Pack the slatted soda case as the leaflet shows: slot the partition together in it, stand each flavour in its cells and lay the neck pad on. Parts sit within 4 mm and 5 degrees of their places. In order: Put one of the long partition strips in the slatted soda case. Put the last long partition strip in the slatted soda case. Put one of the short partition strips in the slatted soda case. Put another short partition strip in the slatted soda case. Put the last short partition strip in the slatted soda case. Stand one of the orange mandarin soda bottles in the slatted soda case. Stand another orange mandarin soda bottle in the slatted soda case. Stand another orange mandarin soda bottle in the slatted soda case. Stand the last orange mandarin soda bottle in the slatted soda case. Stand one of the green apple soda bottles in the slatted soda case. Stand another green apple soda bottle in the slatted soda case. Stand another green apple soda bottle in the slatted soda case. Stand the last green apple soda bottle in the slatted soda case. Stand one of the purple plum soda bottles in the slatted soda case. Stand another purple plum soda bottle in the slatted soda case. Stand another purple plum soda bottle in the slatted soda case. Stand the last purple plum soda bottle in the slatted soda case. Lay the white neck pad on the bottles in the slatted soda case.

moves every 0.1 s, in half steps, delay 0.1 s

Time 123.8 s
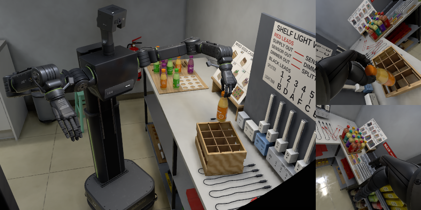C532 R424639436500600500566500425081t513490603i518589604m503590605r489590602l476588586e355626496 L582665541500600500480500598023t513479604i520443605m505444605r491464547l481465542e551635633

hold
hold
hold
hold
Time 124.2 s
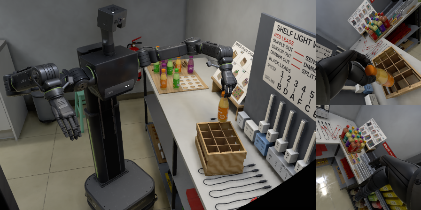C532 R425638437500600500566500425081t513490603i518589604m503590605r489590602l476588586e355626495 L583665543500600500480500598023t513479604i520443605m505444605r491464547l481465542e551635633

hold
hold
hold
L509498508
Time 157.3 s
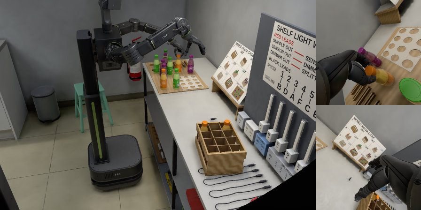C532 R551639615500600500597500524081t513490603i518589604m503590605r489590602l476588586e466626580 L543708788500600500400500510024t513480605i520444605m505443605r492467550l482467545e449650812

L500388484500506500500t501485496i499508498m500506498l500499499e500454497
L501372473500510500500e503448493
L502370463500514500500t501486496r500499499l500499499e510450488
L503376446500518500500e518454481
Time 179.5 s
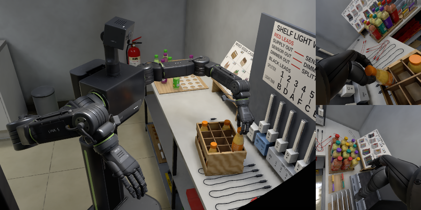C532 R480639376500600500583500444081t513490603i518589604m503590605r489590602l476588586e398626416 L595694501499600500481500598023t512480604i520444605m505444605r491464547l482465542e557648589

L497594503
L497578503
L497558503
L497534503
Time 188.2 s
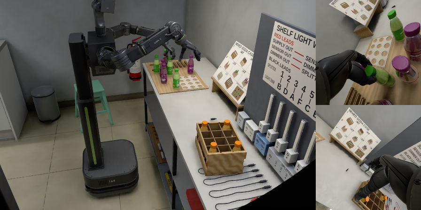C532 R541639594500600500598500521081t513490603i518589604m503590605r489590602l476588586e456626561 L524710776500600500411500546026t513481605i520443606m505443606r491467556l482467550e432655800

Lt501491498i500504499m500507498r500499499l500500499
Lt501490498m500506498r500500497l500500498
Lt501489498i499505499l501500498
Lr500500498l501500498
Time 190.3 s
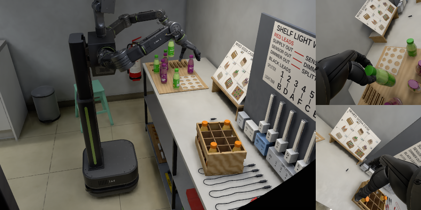C532 R541639594500600500598500521081t513490603i518589604m503590605r489590602l476588586e456626562 L526666776500600500405500530023t513480604i520444606m505445606r492464547l482465543e433639799

L497496500
hold
hold
B502497496
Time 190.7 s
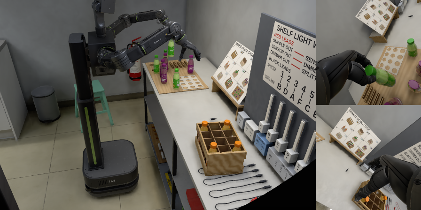C532 R541639594500600500598500521081t513490603i518589604m503590605r489590602l476588586e456626562 L526666776500600500405500530023t513480604i520444606m505445606r492464547l482465543e433639799

Lt500486497 B504493488
B507488478
B510483468
B513477460
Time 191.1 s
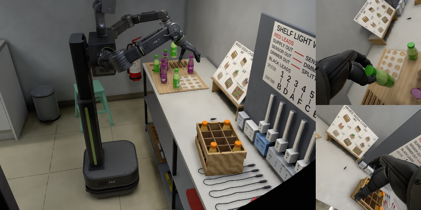C532 R540638583500600500599500515081t513490603i518589604m503590605r489590602l476588586e453626555 L535666765500600500407500536023t513480605i520444606m505445606r492464547l482465543e444639792

B515472452
B517468445
B519465438
B521461432
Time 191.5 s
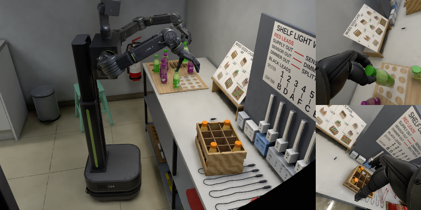C532 R533639549500600500600500500081t513490603i518589604m503590605r489590602l476588586e443626536 L557666730500600500413500550023t513480605i520444606m505445606r492464547l482465543e471639772

B523458426
B524455422
B524453418
B525451416
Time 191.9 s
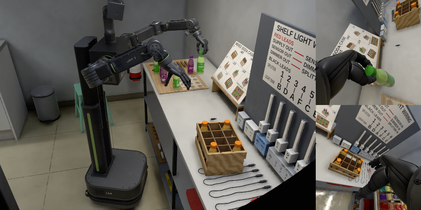C532 R515639505500600500597500478081t513490603i518589604m503590605r489590602l476588586e424627512 L579667676500600500427500568023t513480605i520444606m505445606r492464547l482465543e503639736

B525451415
B525451415
B525451416
B525452418
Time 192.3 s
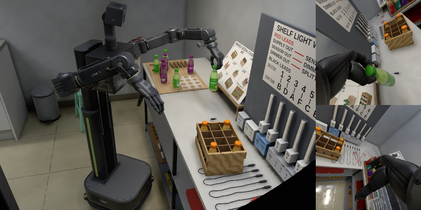C532 R483639462500600500589500454081t513490603i518589604m503590605r489590602l476588586e396627492 L587666613500600500446500584023t513480605i520444606m505445606r492464547l482465543e529639690

B524454420
B522457424
B521459429
B520463435
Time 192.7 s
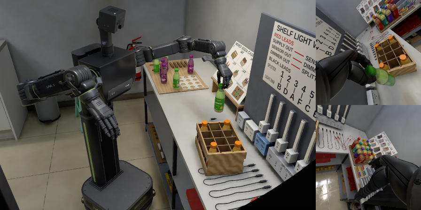C532 R447639431500600500577500436081t513490603i518589604m503590605r489590602l476588586e368627480 L581666555500600500465500594023t513480605i520444606m505445606r492464547l482465543e542639643

B518467442
B516471449
B514475457
B511480465
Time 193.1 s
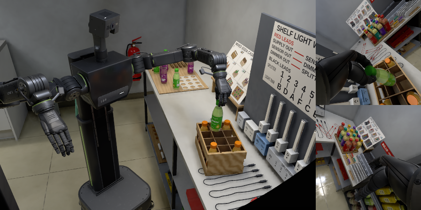C532 R418639415500600500566500425081t513490603i518589604m503590605r489590602l476588586e348627475 L569666517500600500480500598023t513480605i520444606m505445606r492464547l482465543e544639610

B508486474
B505491483
B503496492
hold
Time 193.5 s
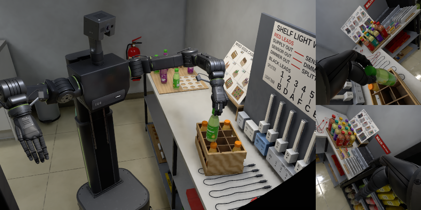C532 R406639411500600500562500421081t513490603i518589604m503590605r489590602l476588586e341627474 L564666504500600500486500599023t513480605i520444606m505445606r492464547l482465543e544639598

hold
hold
hold
hold
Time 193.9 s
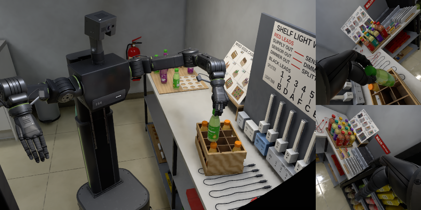C532 R407639411500600500562500421081t513490603i518589604m503590605r489590602l476588586e341627474 L564666504500600500486500599023t513480605i520444606m505445606r492464547l482465543e544639598

L513496513
L533498526
L555498544
L567498551
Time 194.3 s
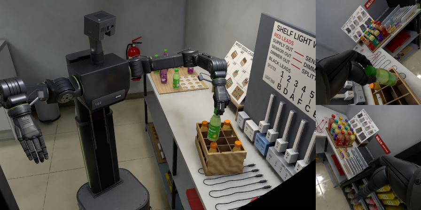C532 R407639411500600500562500421081t513490603i518589604m503590605r489590602l476588586e341627474 L569666507500600500486500599023t513480605i520444606m505445606r492464547l482465543e544639600

L564496549
L548496539
L527496524
L511498512501500498500
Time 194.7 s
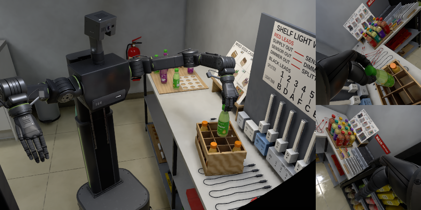C532 R407639411500600500562500421081t513490603i518589604m503590605r489590602l476588586e341627474 L578666514500600500486500599023t513480605i520444606m505445606r492464547l482465543e544641602

hold
hold
hold
hold
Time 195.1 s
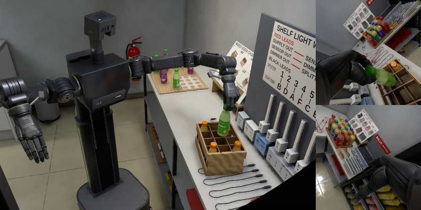C532 R407639411500600500562500421081t513490603i518589604m503590605r489590602l476588586e341626474 L579666514500600500486500599023t513480605i520444606m505445606r492464547l482465543e544641602

hold
hold
L497496500
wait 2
Lt499486496m501507497
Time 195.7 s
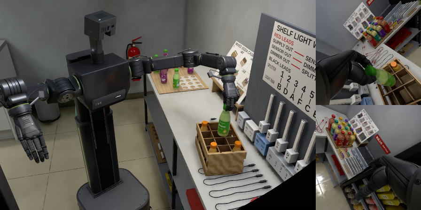C532 R407639411500600500562500421081t513490603i518589604m503590605r489590602l476588586e341626474 L579666514500600501486500599023t513480605i520444606m505445606r492464547l482465543e544641602

L497496503
hold
L497502503
L497514503
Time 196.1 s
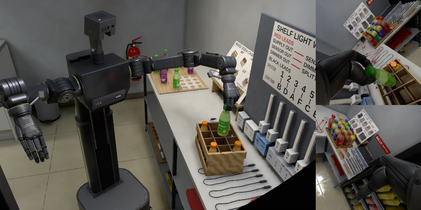C532 R407639411500600500562500421081t513490603i518589604m503590605r489590602l476588586e341626474 L579666514500600500486500599023t511480604i520444606m506444606r492464547l482465543e544641602

L497530503502500501500
L499546502t502486497i499507498
L499554502e502512501
L499556502
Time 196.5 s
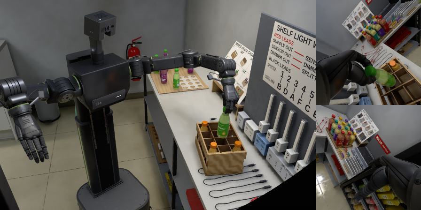C532 R407639411500600500562500421081t513490603i518589604m503590605r489590602l476588586e341627474 L579672514500600501486499599023t512480604i520444605m506444606r492464547l482465543e545643602

L497550503
L497538503
L496524502
hold
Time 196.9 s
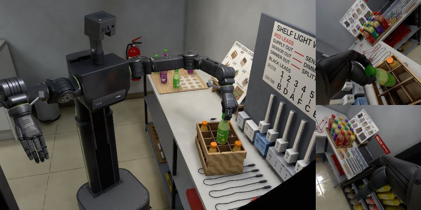C532 R407639411500600500562500421081t513490603i518589604m503590605r489590602l476588586e341627474 L579681514500600501486499599024t512481605i520444605m506444605r492464547l482465543e545645604

L497502503t502485497
hold
hold
L499496502
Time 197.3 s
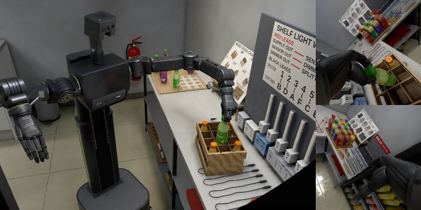C532 R407639411500600500562500421081t513490603i518589604m503590605r489590602l476588586e341627474 L579682514500600501486499599023t513480605i520444605m506444605r492464547l482465543e545646604

hold
hold
L499524502
L499554502
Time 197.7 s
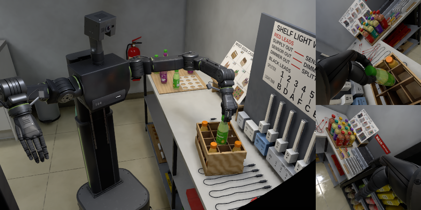C532 R407639411500600500562500421081t513490603i518589604m503590605r489590602l476588586e341627474 L579682514500600501486499599023t513480605i520444605m506444605r492464547l482465543e545646604

L499584504
L500598503t502485496
L499602504
L499594504e502530491
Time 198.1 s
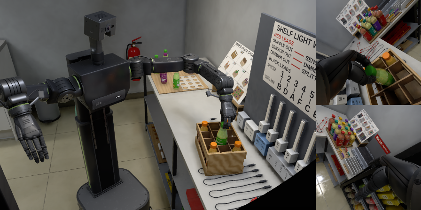C532 R407639411500600500562500421081t513490603i518589604m503590605r489590602l476588586e341627474 L579697514500600501486499599023t513480605i520444605m506444605r492464547l482465543e545652604

L497576503e499522494
L497556503e502518488
L499532502e499510494
L499514502
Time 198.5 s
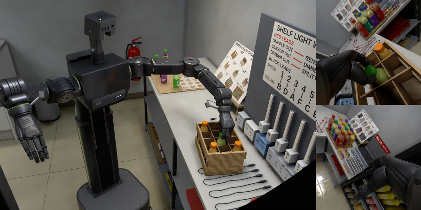C532 R407639411500600500562500421081t513490603i518589604m503590605r489590602l476588586e341626474 L579710515499600501486498599023t514480605i520444605m506444605r492464547l482465543e545655603

hold
hold
hold
Lt501489497i499506498m499505498
Lt500496500i500502500m500502500
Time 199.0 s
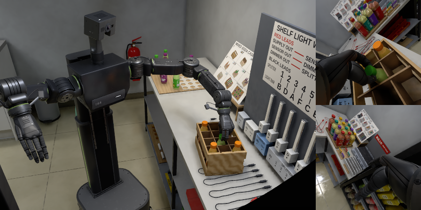C532 R407639411500600500562500421081t513490603i518589604m503590605r489590602l476588586e341626474 L579711515500600501486499599024t513481605i520444605m506445605r492464547l482465543e545655603

L499498502t500501500i500499500m500499500
L499492504t500501500i500498500m501498500
L502470510t500501500i500498500m500498500
L507446521t500502500i500497500m500497500
L518436551t500505500i500494500m500494500r500501501l500500501
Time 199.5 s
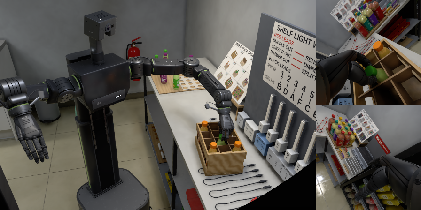C532 R407639411500600500562500421081t513490603i518589604m503590605r489590602l476588586e341626474 L579708515500600501486499599028t513483605i520442606m506442605r492464547l482465543e545654604

L529444582t500509500i499488500m500489500r500502503l501502502
L539466605500498500500i500489500m499489500r500501505l500501504
L542484613t499505500r500501504l500501503
L539496601i500498500
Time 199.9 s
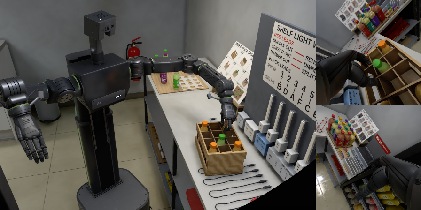C532 R407639411500600500562500421081t513490603i518589604m503590605r489590602l476588586e341626474 L584700528500600501485499599047t513491605i520430606m506431606r492466550l482467545e543652616

L532498582500500500500r500500502l500500503
L518498551r500500502
hold
Lr500500502l500500501
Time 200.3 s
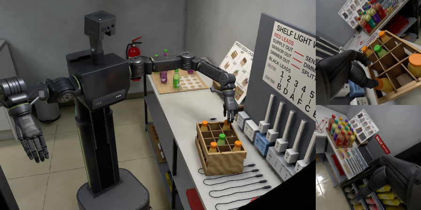C532 R407639411500600500562500421081t513490603i518589604m503590605r489590602l476588586e341626474 L590700541500600501485499599050t512492605i520430606m505430605r492466553l482467548e541652622

Lr500500502l501501501
hold
hold
B498502504
B496504512
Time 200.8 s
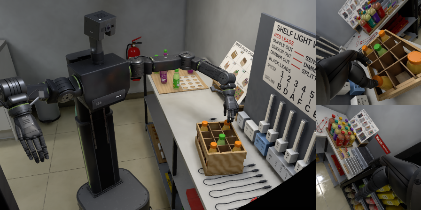C532 R407639411500600500562500421081t513490603i518589604m503590605r489590602l476588586e341626474 L590700542500600501485499599050t512492605i520430606m505429605r492466555l482468550e541652622

B492507522
B489510530
B485513538
B482516547
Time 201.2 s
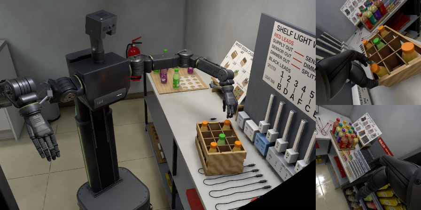C532 R419639416500600500567500426081t513490603i518589604m503590605r489590602l476588586e350627474 L592699558500600501478499598050t512492605i520430606m505429605r492466555l482468550e537652639

B479518555
B477520561
B475522567
B473524573
